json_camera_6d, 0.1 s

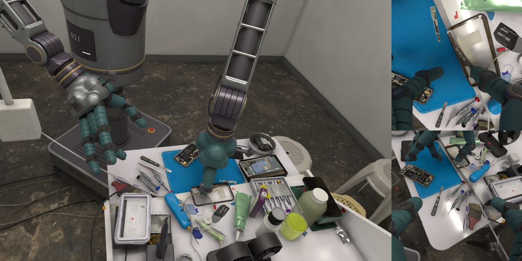R -214 17 863, 61 71 34, -18 54 -82, 149, tips 0 -90 232, 37 164 206, 0 87 234, -37 164 207. L 35 172 950, -16 72 68, -13 66 -74, 58, tips 0 44 232, 37 -161 209, 0 -41 235, -37 -164 207. Camera 789, 16 -72 -67
{"right": {"position": [-0.214, 0.017, 0.863], "rotation": [0.768, -0.442, -0.464, -0.183, 0.543, -0.820], "gripper": 0.149, "thumb": [0.000, -0.090, 0.232], "index": [0.037, 0.164, 0.206], "middle": [0.000, 0.087, 0.234], "ring": [-0.037, 0.164, 0.207]}, "left": {"position": [0.035, 0.172, 0.950], "rotation": [0.978, 0.209, 0.011, -0.133, 0.664, -0.735], "gripper": 0.058, "thumb": [0.000, 0.044, 0.232], "index": [0.037, -0.161, 0.209], "middle": [0.000, -0.041, 0.235], "ring": [-0.037, -0.164, 0.207]}}

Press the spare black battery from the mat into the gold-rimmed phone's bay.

{"right": {"position": [-0.213, 0.018, 0.862], "rotation": [0.768, -0.442, -0.464, -0.183, 0.543, -0.820], "gripper": 0.150, "thumb": [0.000, -0.091, 0.232], "index": [0.037, 0.165, 0.207], "middle": [0.000, 0.087, 0.234], "ring": [-0.037, 0.164, 0.207]}, "left": {"position": [0.035, 0.172, 0.951], "rotation": [0.978, 0.208, 0.011, -0.134, 0.667, -0.733], "gripper": 0.059, "thumb": [0.000, 0.045, 0.232], "index": [0.037, -0.165, 0.205], "middle": [0.000, -0.042, 0.234], "ring": [-0.037, -0.164, 0.206]}}
